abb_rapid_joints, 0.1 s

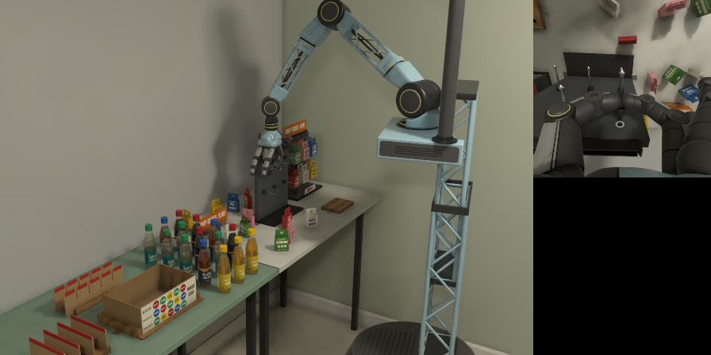R joints 23 49 22 108 -32 32 -56, 675 -61 1060, -4 1 -100, 24 97 0, 0, tips 0 -14 158, 30 116 164, 0 8 160, -30 116 164. Torso joints 783. Base. Camera -190 2467 1901, 32 -90 -31, -94 -33 0
MoveAbsJ [22.8,49.1,21.8,108.0,-31.8,31.6,-55.5], vmax, fine, tool0;
g_MoveTo 0.0;
Set_thumb [0.0,-14.1,157.8];
Set_index [30.3,115.6,164.0];
Set_middle [0.0,8.1,159.7];
Set_ring [-30.3,115.6,163.8];
Set_torso [783.1];
Set_base [0.0,0.0,0.0];

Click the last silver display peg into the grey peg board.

MoveAbsJ [22.7,49.4,21.8,107.4,-31.8,31.8,-55.6], vmax, fine, tool0;
g_MoveTo 0.5;
Set_thumb [0.0,-11.3,156.4];
Set_index [30.3,115.2,164.3];
Set_middle [0.0,4.0,157.6];
Set_ring [-30.3,115.7,163.7];
